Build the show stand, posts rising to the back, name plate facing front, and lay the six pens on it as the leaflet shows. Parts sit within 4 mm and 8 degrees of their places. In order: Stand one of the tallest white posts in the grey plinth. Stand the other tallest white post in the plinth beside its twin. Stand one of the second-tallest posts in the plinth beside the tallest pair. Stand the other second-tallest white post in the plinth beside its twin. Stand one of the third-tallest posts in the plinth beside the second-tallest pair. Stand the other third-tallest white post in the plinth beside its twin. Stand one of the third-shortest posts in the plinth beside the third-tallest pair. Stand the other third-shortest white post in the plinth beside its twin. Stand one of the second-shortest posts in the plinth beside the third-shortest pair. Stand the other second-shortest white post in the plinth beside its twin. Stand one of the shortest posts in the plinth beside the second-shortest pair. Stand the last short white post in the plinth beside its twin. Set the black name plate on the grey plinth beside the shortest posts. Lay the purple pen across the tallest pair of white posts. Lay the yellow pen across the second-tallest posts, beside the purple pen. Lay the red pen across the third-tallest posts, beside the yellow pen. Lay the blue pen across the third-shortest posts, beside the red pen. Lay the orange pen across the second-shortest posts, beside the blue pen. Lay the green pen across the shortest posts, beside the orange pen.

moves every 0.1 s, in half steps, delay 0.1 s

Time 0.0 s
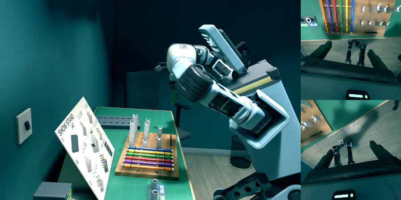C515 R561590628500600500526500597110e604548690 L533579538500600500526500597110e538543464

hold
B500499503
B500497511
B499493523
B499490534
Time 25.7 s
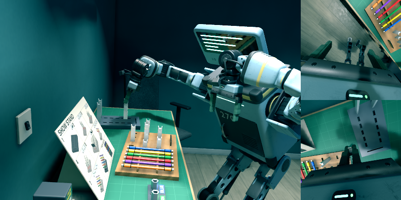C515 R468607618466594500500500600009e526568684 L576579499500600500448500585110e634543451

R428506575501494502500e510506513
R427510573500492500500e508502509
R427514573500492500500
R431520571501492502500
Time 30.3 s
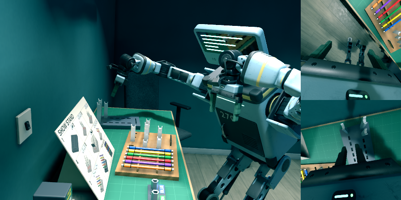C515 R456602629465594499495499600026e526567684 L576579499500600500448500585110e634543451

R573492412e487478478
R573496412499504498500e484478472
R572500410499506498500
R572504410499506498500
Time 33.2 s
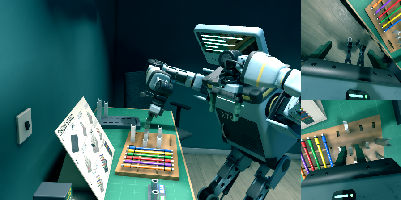C515 R503625571466594503506499600013e509561645 L576579499500600500448500585110e634543451

hold
hold
hold
R500486500
R500470500e505478501
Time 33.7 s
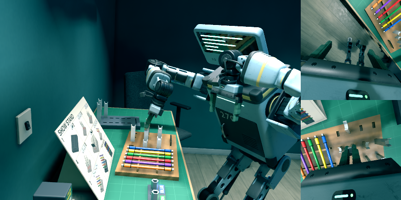C515 R503624571466594503506499600009e509561645 L576579499500600500448500585110e634543451

R500458500
R499452503
R488446514
R472444531
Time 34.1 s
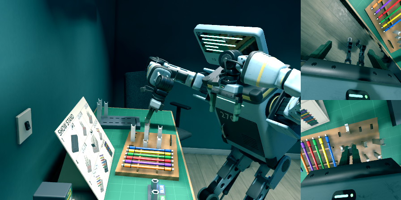C515 R502615572466594503506499600009e511556647 L576579499500600500448500585110e634543451

R452452552500498500500
R439464569500496500500
R429478577500494500500e523510575
R426486579500494500500
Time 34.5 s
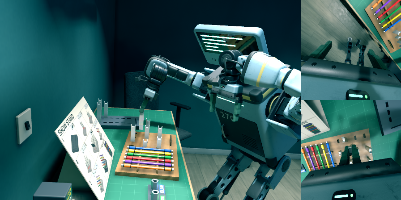C515 R492606584466594502504500600009e515557661 L576579499500600500448500585110e634543451

R425494577501494502500
R425500577501494502500
R423502578500494500500
R423504578500494500500
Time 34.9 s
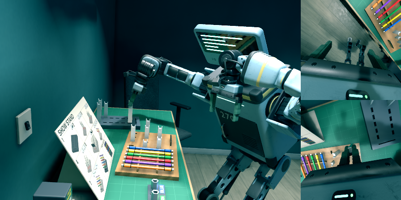C515 R476605600466594500499500600009e520562674 L576579499500600500448500585110e634543451

R424510575501494502500
R422516572501494502500e514510524
R421520570500494500500
R422524565500494500500
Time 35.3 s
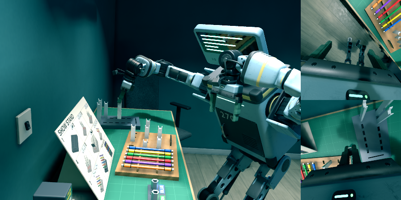C515 R459608616466594498494500600009e523565679 L576579499500600500448500585110e634543451

R427532557501494502500
R434536546
R449534528
R467528510500500500500
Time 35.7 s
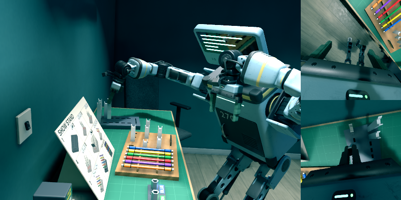C515 R444614628466594498491499600009e522568678 L576579499500600500448500585110e634543451

R482516501
hold
hold
hold
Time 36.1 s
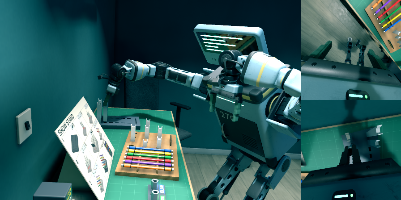C515 R441617629466594498491499600009e521569677 L576579499500600500448500585110e634543451

hold
R500506500
R500510500498500501500
R500512500
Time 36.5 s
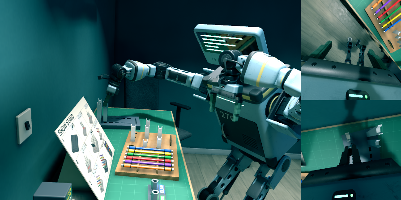C515 R441618629466594497491500600009e521569677 L576579499500600500448500585110e634543451

R500512500
R500512500
R500512500
hold
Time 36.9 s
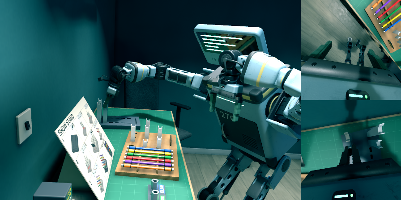C515 R441621629466594497491500600009e521570678 L576579499500600500448500585110e634543451

R500502500
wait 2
R500506500
R500514500
R500516500
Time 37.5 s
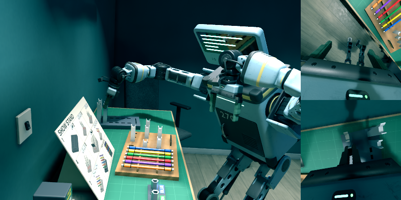C515 R441622629466594497491500600009e521570678 L576579499500600500448500585110e634543451

R500514500
R500510500
hold
hold
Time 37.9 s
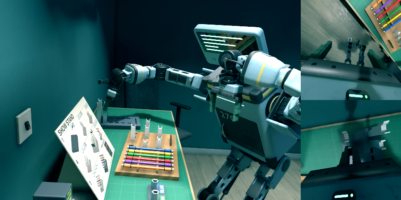C515 R441624629465594497491500600009e521571678 L576579499500600500448500585110e634543451

hold
R500504500500500500517
hold
hold
hold
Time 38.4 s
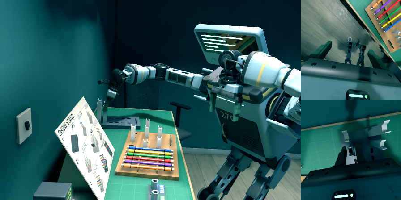C515 R441625629466594497491500600026e521571678 L576579499500600500448500585110e634543451

R500498500
hold
hold
hold
R500486500
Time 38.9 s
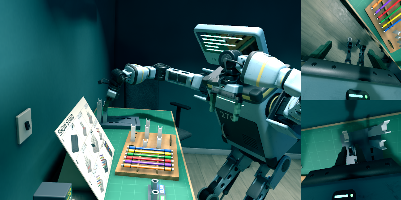C515 R441625629465594497491500600026e521571678 L576579499500600500448500585110e634543451

R500472500
R500456500
R503450498
R516444488e502480499
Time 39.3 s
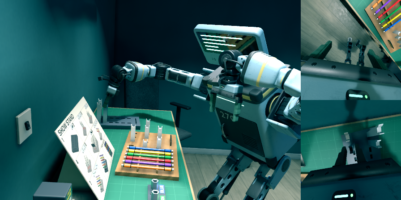C515 R441616629465594497491500600026e521569678 L576579499500600500448500585110e634543451

R532448476e507476503
R554460461500504500500e505484504
R574474449500506500500e507490508
R583486444500508500500e506492506
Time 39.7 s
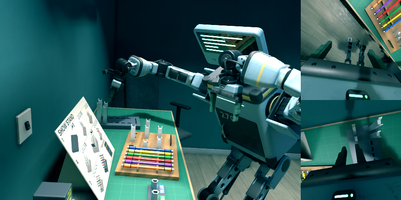C515 R452607621465594497493500600026e523565679 L576579499500600500448500585110e634543451

R587498443502508499500
R588506445501508497500
R589510447499506498500
R589516450499506498500
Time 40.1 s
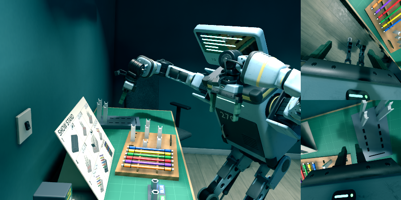C515 R471608609465594500498500600026e523565678 L576579499500600500448500585110e634543451

R591520453499508498500
R593524457499508498500
R592528464499508498500e489492478
R586532472e492490482
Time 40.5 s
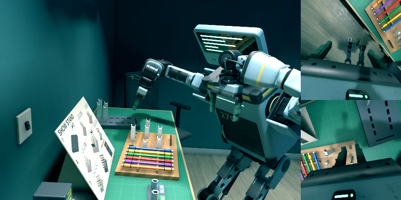C515 R490613600465594501504500600026e520564675 L576579499500600500448500585110e634543451

R575532481499504498500e492498486
R558528491e495502491
R540522497e497504495
R521510499
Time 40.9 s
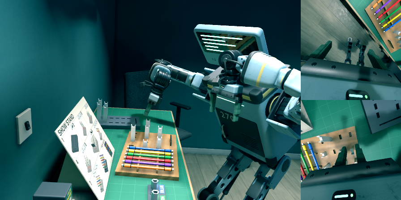C515 R503618597466594502506500600026e519564673 L576580499500600500448500585110e634543451

hold
R500500500
hold
R500504500
R502522499503500501500
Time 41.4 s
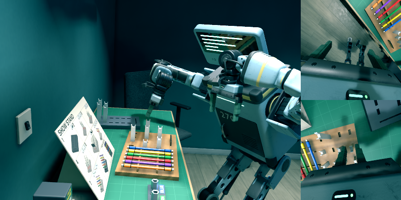C515 R504619597466594502506500600026e519564673 L576579499500600500448500585110e634543451

R503542498
R501546497
R500536500
R500522500
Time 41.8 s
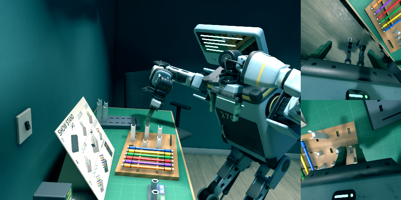C515 R504627597466594503506499600026e518567672 L576579499500600500448500585110e634543451

R500514500
R500506500
hold
R500500500500500500474
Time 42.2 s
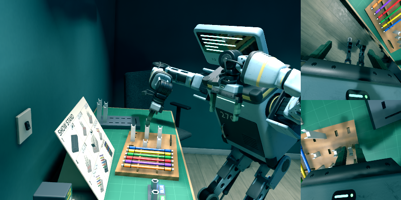C515 R505629597466594503506499600026e518568672 L576579499500600500448500585110e634543451

hold
hold
hold
hold
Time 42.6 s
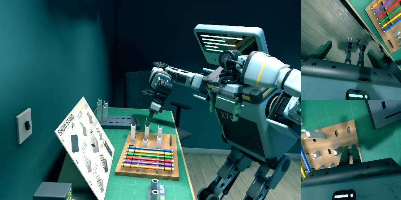C515 R505629597466594503506499600009e518568672 L576579499500600500448500585110e634543451

hold
R500486500
R500470500
R500458500
R499452503
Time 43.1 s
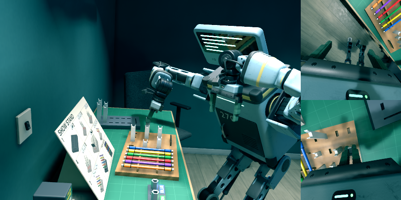C515 R505625597466594503506499600009e518566672 L576579499500600500448500585110e634543451

R487446517e515482521
R469444534
R449454556500496500500
R434468574500494500500
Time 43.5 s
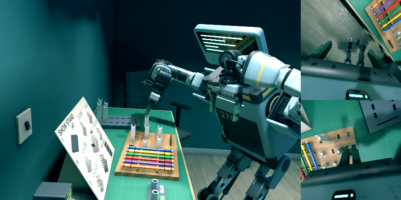C515 R498613604466594502505500600009e523565679 L576579498500600500448500585110e634543451

R425482582500494500500
R422490584501492502500
R422496581501492502500
R422502581501492502500
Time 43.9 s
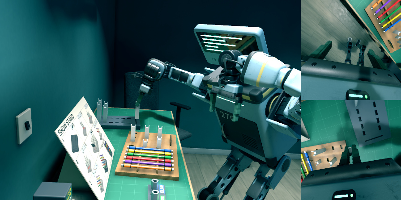C515 R484610619466594500500500600009e532571691 L576579499500600500448500585110e634543451

R420508580501494502500
R419512578501494502500
R418516574500492500500
R418522570500492500500
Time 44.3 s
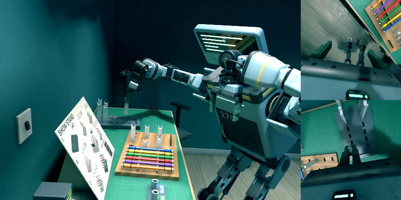C515 R467612636466594498495500600009e536575694 L576579499500600500448500585110e634543451

R420530561501494502500
R428534547501496502500
R445534528e485492486 Le498500501
R462530514
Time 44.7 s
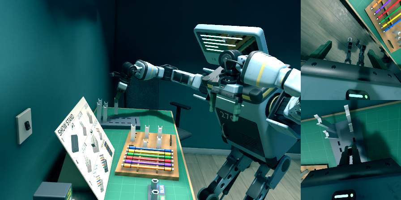C515 R452619649466594497491500600009e533574692 L576579499500600500448500585110e634543451

R479514503
hold
hold
hold
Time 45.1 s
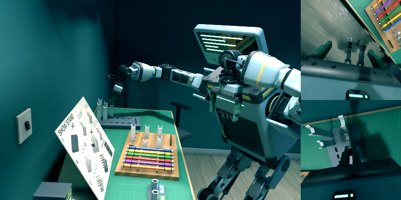C515 R448622650466594497491499600009e532574691 L576579499500600500448500585110e634543451

hold
R501508497
R502514496499498503500
R503514498
R503512501
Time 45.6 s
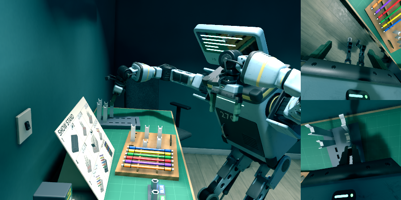C515 R448623650465594497490499599009e533574692 L576579499500600500448500585110e634543451

R500512500
R500512500
hold
R500502500
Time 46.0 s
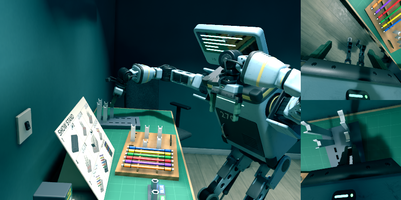C515 R448626650465594497490499599009e533575692 L576579499500600500448500585110e634543451

hold
hold
R500506500
R500514500
R500516500
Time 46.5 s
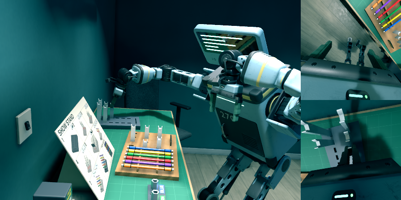C515 R448627650465594497490500599009e533575692 L576579499500600500448500585110e634543451

R500514500
R500508500
hold
hold
R500502500500500500517
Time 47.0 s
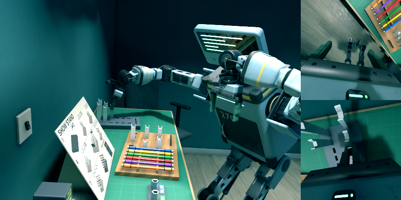C515 R448629650465594497490500599009e533575692 L576579499500600500448500585110e634543451

hold
hold
hold
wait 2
R500486500
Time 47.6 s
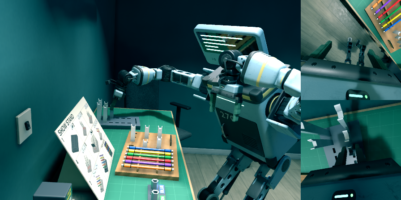C515 R448629650465594497490499599026e533575692 L576579499500600500448500585110e634543451

R500472500
R500458500
R501448497
R508442482
